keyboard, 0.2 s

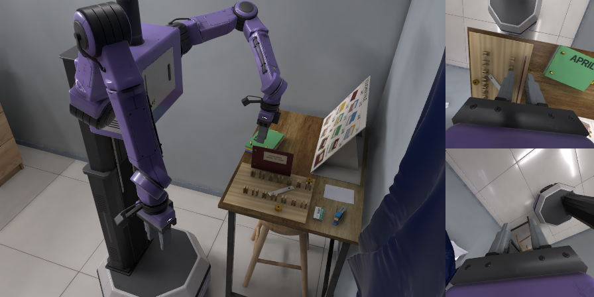R -155 790 644, 0 100 0, -76 0 64, 40. L 159 826 1154, -14 99 -8, 33 12 94, 27. Base. Camera 992, 1 61 80, 100 -1 0

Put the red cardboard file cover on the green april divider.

L> d5 f10 s1 i2 l3
